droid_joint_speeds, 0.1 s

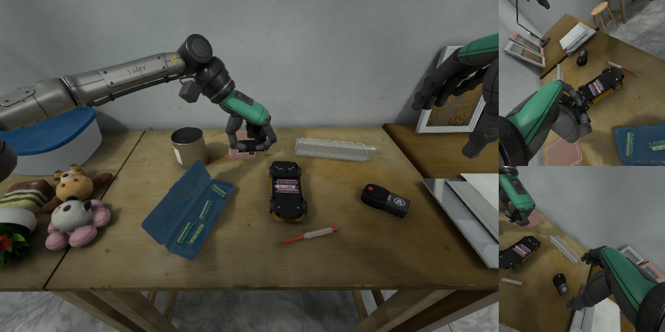R joints 78 60 -25 126 68 -101 41, 505 -234 254, 9 1 -100, 99 11 9, 88, tips 15 -5 124, 21 98 125, 4 98 126, -12 99 122, -28 99 105. L joints 111 28 -93 67 -55 69 125, 618 39 106, -4 0 -100, -1 100 0, 10, tips 19 -29 107, 18 -63 108, 6 -45 63, -10 -43 56, -22 -41 51. Torso joints 120. Base. Head 5 25. Camera 225 6 415, 74 7 -67, 8 -100 -3

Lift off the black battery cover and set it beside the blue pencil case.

[-0.02, 0.01, 0.00, -0.02, 0.00, 0.02, -0.02, 0.08, 0.000, 0.000, 0.000, 0.000, 0.000, 0.000, 0.000, 0.000, 0.000, 0.000, 0.000, 0.000, 0.000, 0.000, 0.000, 0.08, 0.67, -0.12, 1.27, -0.32, -0.51, 0.51, 1.00, 0.000, 0.000, 0.000, 0.000, 0.000, 0.000, 0.000, 0.000, 0.000, 0.000, 0.000, 0.000, 0.000, 0.000, 0.000, 0.000, 0.000, 0.000, 0.00, 0.00, 0.00]
